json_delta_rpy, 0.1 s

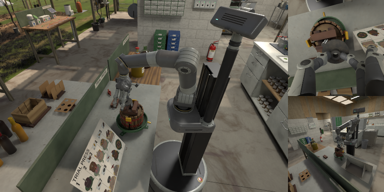R 474 -22 1077, 1 1 -100, 42 91 1, 26, tips 0 -27 175, 30 103 174, 0 22 177, -30 94 176. Base. Camera 370 878 1790, -2 -79 -61, -100 2 1

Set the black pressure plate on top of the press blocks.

{"arm": {"position": {"x": -8.7, "y": -8.0, "z": 0.6}, "grip": 0.07}}
